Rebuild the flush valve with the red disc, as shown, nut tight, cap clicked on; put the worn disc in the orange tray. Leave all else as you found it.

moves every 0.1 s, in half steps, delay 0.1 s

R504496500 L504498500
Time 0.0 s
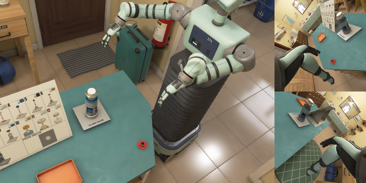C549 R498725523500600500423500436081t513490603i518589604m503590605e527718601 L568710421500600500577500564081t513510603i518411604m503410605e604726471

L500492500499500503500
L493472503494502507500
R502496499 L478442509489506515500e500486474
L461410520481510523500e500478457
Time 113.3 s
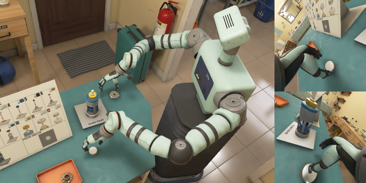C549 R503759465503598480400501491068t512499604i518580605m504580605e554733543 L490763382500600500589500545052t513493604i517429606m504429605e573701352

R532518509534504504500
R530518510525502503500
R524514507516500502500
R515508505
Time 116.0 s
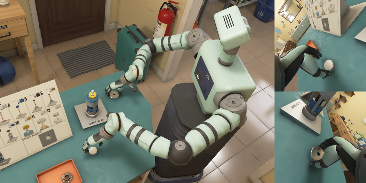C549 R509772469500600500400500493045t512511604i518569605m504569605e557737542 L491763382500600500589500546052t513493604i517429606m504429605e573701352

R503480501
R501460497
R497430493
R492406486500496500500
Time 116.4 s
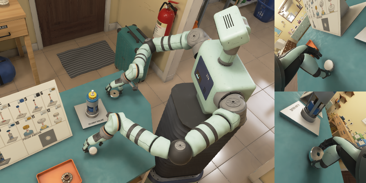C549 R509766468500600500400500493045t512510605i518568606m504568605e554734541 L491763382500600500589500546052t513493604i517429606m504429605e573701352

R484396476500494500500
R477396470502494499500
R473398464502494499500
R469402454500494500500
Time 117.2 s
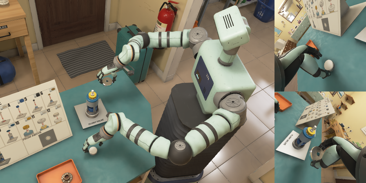C549 R496725451501600500401501483045t512510605i518568606m504568605e539709518 L491763382500600500589500546052t513493604i517429606m504429605e573701352

R448454428499494503500
R451478431
R466502453499498503500
R482516477499498503500
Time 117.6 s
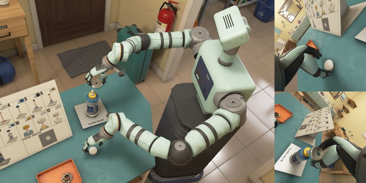C549 R484717435501600501402501480045t513511604i518568605m504568605e538701501 L491763382500600501589500546052t513493604i517429606m504429605e573701352

R493512494
hold
hold
hold
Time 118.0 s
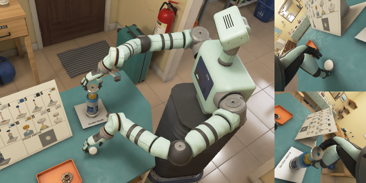C549 R483720433500600501402500479045t513511604i517568605m504568605e539702500 L491763382500600501589500546052t513493604i517429606m504429605e573701352

R501504504 L501504502
R501510504 L501514502
R501510504 L501526502
R503508503 L498534501t500497500i500502500m500503500e493516514
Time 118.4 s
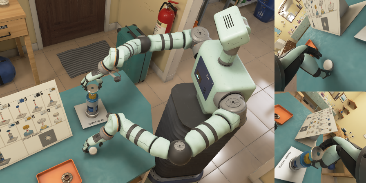C549 R482721434500600500402500479045t513511604i517568605m504568605e539703501 L491766382500600501589500546052t513493604i517429606m504429605e573703353

R503508503 L501530502t500491500i500508500m500508500
R503508503 L501516502t500488500i500511500m500512500
R503512503 L503506501t500499500i500502500m500502500
R503518503t501513498i500491499m500496499 Lt500494500i500503500m500501500
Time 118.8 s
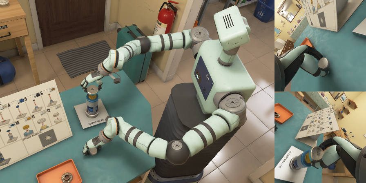C549 R483724434500600500402500479045t513511604i517568605m504568605e539705502 L490772382500600501589500546035t513485604i517437606m504437605e572705354

R503518501t500504500i500497500m500499500 Lt501489498i500505499m500502499
R503514501t500499500i500501500m500501500 Lt501482497i500511498m500506499
R503506503t500499500i500502500
Rt500499500i500502500m500502500 Lt501486497i500511498m500507499
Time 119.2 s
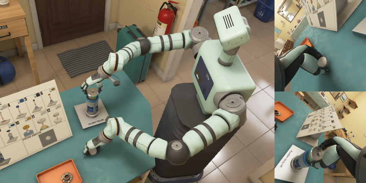C549 R483728434500600500402500479047t513509605i518569605m504569605e539707502 L490772382500600501589500546031t513481604i518438605m504437605e572705354

Rt500498500i500502500m500503500 Lt501486497
R503494503t500494500i500505500m500506500 L503494503m500507498
R501484502t500490500i500509500m500510500 L501482502
R501470502t500492500m500508500 L501462504
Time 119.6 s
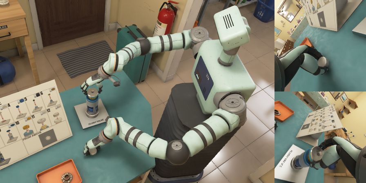C549 R483728434500600500402500479055t513506605i518573605m504573605e539706502 L490772382500600501589500546030t513481604i518439605m504438605e572705354

R502456506 L502436510500504500500
R498446512m500501500 L501414519498508501500t501490498i499507499m500504499
R483442528 L499404530498510501500
R470442549 L497402542500512500500t501488497i499508498m500505499
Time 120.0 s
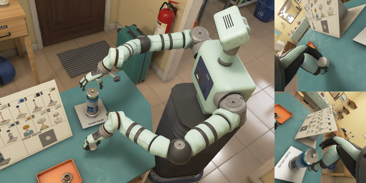C549 R481718435500600500402500479068t513499605i518579605m504580605e538700502 L490757384499600500591501542031t513481604i518438605m503438605e572696353

R459446564 L493406552499514498500t501486497i500509498
R453452570 L493410559499514498500
R452456573 L493414563500514500500e477454535
R452458573 L492420568500514500500e476456542
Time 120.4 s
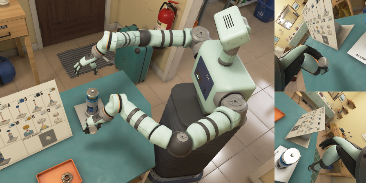C549 R471707449500600500402500479068t513499605i518579605m504580605e537693507 L488737396500600500595500532030t513481604i518439605m503438605e569686358

R454460568 L491424575500514500500e474468549
R459466564 L491430581502512499500
R470474549 L492442587500514500500
R482484531 L491452592501514502500
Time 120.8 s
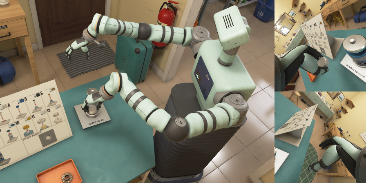C549 R461700463501600500402501479068t513499605i518579605m504580605e537686510 L486722413500600500597500523030t513481604i518439605m503438605e564679369

R494492513 L489472591501512502500
R501496504 L490490584500510500500
L495506558t501485496i499510498m501506498
L499514530501502502500
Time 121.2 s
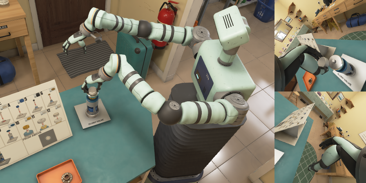C549 R459699466500600500402500479068t513499605i518579605m504580605e537685510 L483717432501600500599499514030t513481604i518439605m503438605e559679383

L503510512
L503502501
hold
hold
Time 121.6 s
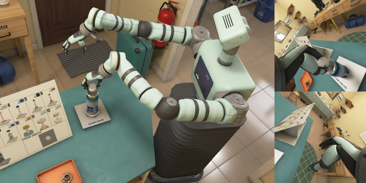C549 R459699466500600500402500479068t513499605i518579605m504580605e537686510 L482720435500600500599500514030t513481604i517439605m504438605e559680384

hold
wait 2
R506496498
hold
hold
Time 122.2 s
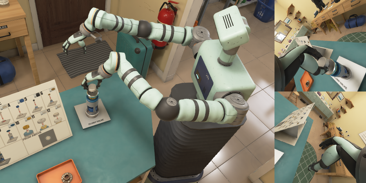C549 R459699466500600500402500479068t513499605i518579605m504580605e537685510 L482720435500600500599500514030t513481604i517439605m504438605e559680384

R506498500
hold
L504500499
L506504498
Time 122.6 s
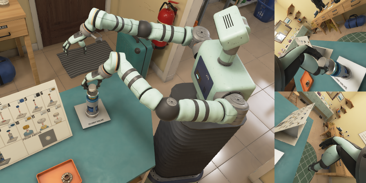C549 R459699466500600500402500479068t513499605i518579605m504580605e537686510 L482720435500600500599500514030t513481604i517439605m504438605e559680384

L506508500
L504510500
L504508499
L504508499
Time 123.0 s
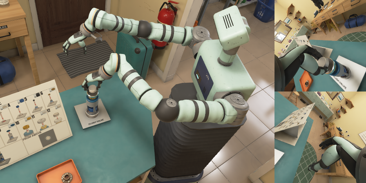C549 R459699466500600500402500479068t513499605i518579605m504580605e537686510 L483722435500600500599500514030t513481604i517439605m504438605e559681383

R504496500 L504508499t500492498i500505499m500503499
L504506500t500499500i500501500m500501500
L504502500t500501500i500499500m500499500
L502500499t500501500i500498500m500498500
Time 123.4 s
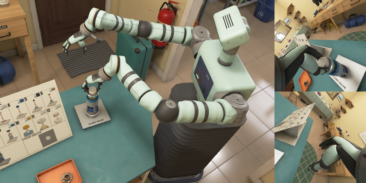C549 R459699466500600500402500479068t513499605i518579605m504580605e537686510 L483724434500600500599500514032t512482604i517438605m504437605e559682383

Lt500502500i500498500m500498500
L504496500t500502500i500497500m500497500
L504488500t500510500i500492500m500492500
L504476499t500509500m500493500
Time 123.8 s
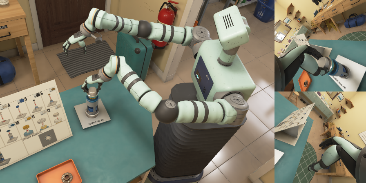C549 R459699466500600500402500479068t513499605i518579605m504580605e537686510 L483724435500600500599500514037t512485604i517435605m504435605e559682383

L497472497
L490474496
L477482496
L464492495
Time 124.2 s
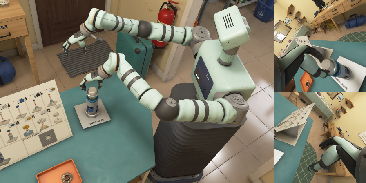C549 R459699466500600500402500479068t513499605i518579605m504580605e537686510 L481719434500600500599500514052t512493604i518429605m504429605e558680386

L467504494
L485514495
L499518498
L504516499
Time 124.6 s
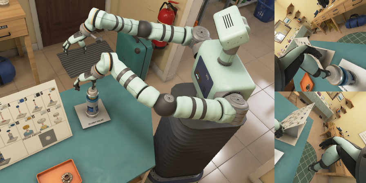C549 R459699466500600500402500479068t513499605i518579605m504580605e537686510 L475721433500600500599500513052t512493604i518429605m504429605e558683390

L504516499
hold
L499506498t500500501
L499492498
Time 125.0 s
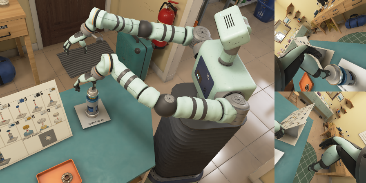C549 R459699466500600500402500479068t513499605i518579605m504580605e537686510 L475722433501600501599499514052t512493604i518429605m504429605e557683391

L503468497t501504501i500495500m500495500
L510436492t501510500i500490500m500490500
L521418483t500513499i500489500m500487500
L532416472t500510499i500490500m500490500e512458471
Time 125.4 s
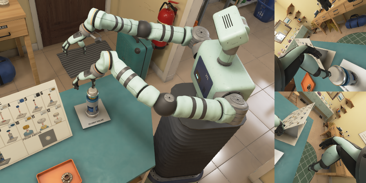C549 R458699466500600500402500479068t513499605i518579605m504580605e537686510 L475713432500600500599500514064t513499605i518422606m504422605e559677388

L533430470e516462465
L526454474
L515476483
L506490493
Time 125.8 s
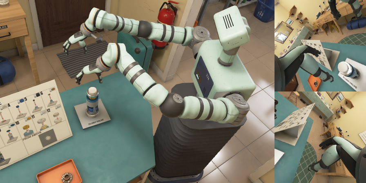C549 R459699466500600500402500479068t513499605i518579605m504580605e537686510 L481701426499600500599501513079t513507604i518414605m504415605e561671382

hold
hold
hold
hold
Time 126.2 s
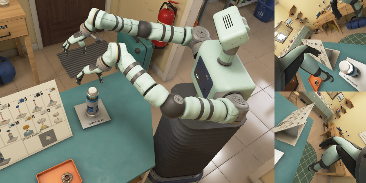C549 R459699466500600500402500479068t513499605i518579605m504580605e537686510 L481700426500600500599500514079t513507604i518414605m504415605e561671381

hold
L506498498
hold
hold
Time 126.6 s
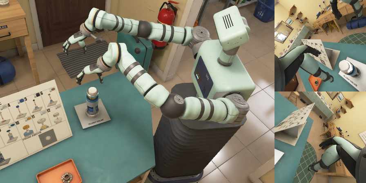C549 R459699466500600500402500479068t513499605i518579605m504580605e537686510 L481700425500600500599500514079t513507604i518414605m504415605e561671381

hold
hold
hold
hold
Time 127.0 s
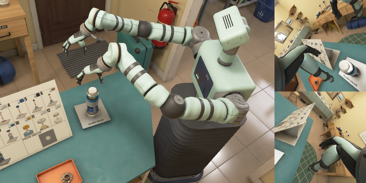C549 R459699466500600500402500479068t513499605i518579605m504580605e537686510 L481700426500600500599500514079t513507604i518414605m504415605e561671381

hold
hold
hold
hold
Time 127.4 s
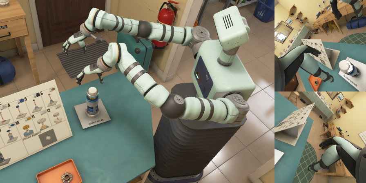C549 R459699466500600500402500479068t513499605i518579605m504580605e537686510 L481700426500600500599500514079t513507604i518414605m504415605e561671381

done
